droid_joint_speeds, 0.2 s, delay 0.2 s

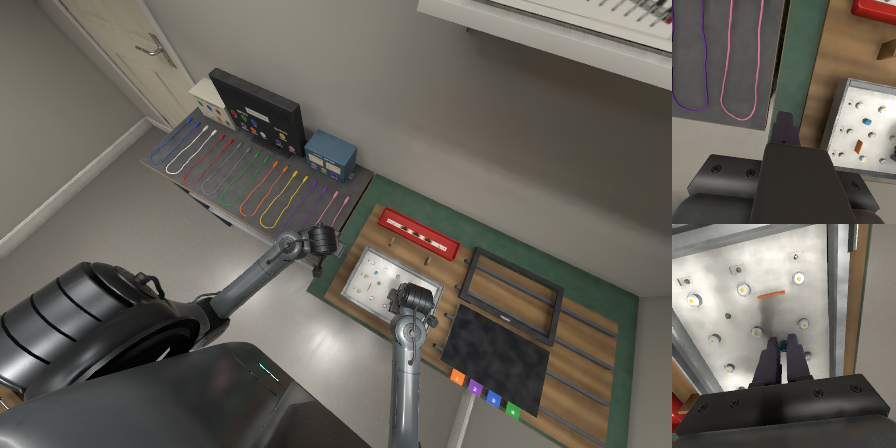R joints -9 5 -25 104 12 -94 -82, 348 -117 51, 0 1 -100, -100 -10 0, 13. L joints -13 7 -12 119 -33 -91 53, 372 162 120, 25 3 -97, 10 -100 0, 0. Torso joints 611. Base. Camera 205 33 868, 30 21 -93, 58 -82 0

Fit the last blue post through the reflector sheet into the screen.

[0.00, 0.01, 0.00, 0.04, 0.00, -0.04, 0.01, 0.73, 0.00, 0.00, 0.00, 0.00, 0.00, 0.00, 0.00, 1.00, 0.000, 0.000, 0.000, 0.00]
